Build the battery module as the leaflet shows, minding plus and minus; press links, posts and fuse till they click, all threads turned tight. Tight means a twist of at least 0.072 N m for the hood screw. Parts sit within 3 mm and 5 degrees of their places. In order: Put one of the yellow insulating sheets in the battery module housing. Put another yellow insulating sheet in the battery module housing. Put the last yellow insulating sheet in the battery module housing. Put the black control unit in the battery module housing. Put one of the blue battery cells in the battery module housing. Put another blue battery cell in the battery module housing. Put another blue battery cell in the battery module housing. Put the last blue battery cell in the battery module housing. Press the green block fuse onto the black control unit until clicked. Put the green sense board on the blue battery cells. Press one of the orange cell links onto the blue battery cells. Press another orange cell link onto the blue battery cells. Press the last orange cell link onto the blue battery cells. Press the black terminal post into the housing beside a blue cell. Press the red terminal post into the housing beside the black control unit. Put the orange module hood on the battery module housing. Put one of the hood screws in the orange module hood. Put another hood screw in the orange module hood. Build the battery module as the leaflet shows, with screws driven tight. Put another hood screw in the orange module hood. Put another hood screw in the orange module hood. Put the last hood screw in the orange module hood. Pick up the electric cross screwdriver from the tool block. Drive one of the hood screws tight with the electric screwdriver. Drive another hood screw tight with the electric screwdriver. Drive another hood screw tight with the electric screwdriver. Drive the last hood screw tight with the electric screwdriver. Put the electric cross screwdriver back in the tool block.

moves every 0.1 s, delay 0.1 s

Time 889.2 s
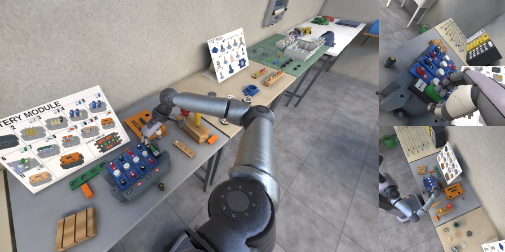C548 R467624341499600500418499443021t512522605i520556605m506556604r492534555e554580330 E452549

R501517501
R500516501i500503502
R500518501m500504502
R500519501i500504503
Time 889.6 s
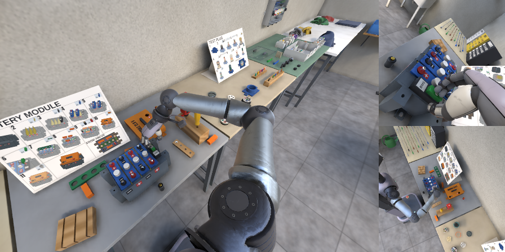C548 R467625342498600500418498443020t512522605i520554604m505555604r492534555e553580331 E452549

R501521502i500506503m500505503
R501523502m500506503
R502526503i501509503
R498502503500500500500i501510503
